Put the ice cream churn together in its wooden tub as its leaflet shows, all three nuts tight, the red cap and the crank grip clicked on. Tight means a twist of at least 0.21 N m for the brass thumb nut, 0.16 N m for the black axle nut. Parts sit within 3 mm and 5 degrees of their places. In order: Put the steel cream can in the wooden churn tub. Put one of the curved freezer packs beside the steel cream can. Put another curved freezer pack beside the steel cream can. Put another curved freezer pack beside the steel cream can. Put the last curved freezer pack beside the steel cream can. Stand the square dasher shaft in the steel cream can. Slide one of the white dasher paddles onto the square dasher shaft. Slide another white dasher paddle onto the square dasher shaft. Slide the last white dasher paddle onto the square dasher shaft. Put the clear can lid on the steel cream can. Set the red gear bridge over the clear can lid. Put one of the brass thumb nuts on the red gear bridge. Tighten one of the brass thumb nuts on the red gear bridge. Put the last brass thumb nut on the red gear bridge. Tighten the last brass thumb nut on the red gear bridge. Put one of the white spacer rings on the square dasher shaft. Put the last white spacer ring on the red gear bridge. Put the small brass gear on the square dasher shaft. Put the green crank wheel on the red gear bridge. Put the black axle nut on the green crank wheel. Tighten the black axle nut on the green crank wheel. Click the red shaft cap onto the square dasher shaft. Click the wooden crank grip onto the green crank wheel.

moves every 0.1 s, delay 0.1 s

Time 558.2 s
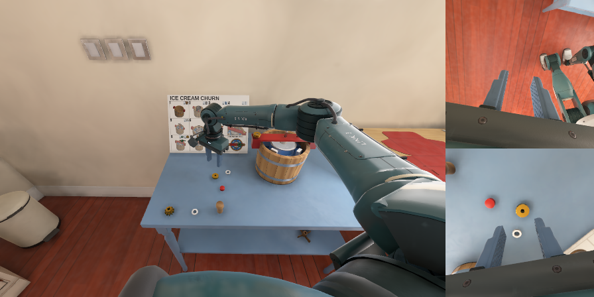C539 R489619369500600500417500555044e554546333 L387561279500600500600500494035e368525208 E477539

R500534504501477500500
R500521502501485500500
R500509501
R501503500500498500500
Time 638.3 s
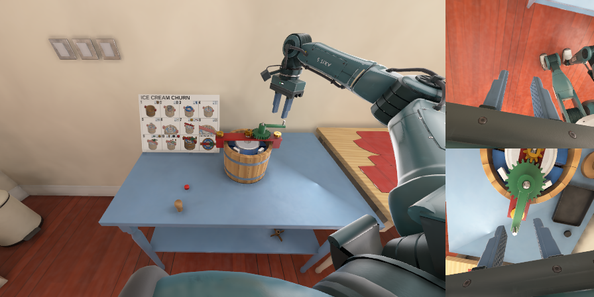C539 R553570387499600499452500588040e587531323 L387561279500600500600500494035e368525209 E477539

R511497501500487500500
R505499501500494500497
hold
hold
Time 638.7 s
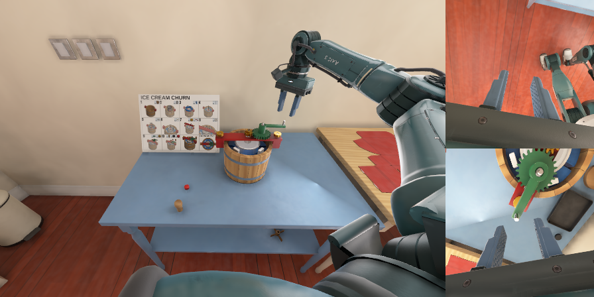C539 R557569388499600499438500578041e589531322 L387561279500600500600500494035e368525208 E477539

hold
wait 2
B500497503
B499493508
B499487513
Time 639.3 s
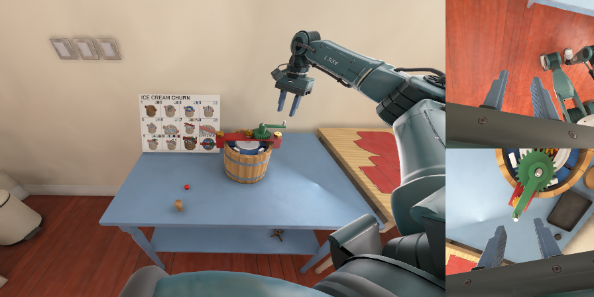C539 R557569388500600499438500578041e589530321 L387561279500600500600500494035e368525209 E477539

B499482518
B498478522
R500500500 B498475527
B498471530
